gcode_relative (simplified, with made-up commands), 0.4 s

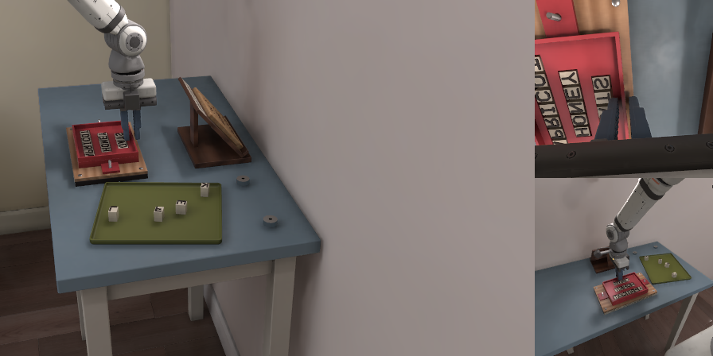R 523 178 908, 0 0 -100, 100 1 0, 12. Base. Camera 368 -1226 1596, 28 82 -49, 95 -30 5

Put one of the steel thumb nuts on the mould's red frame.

G91 G1 X3.3 Y-10.5 Z18.0 A0.0 B0.0 C0.0 S30.4
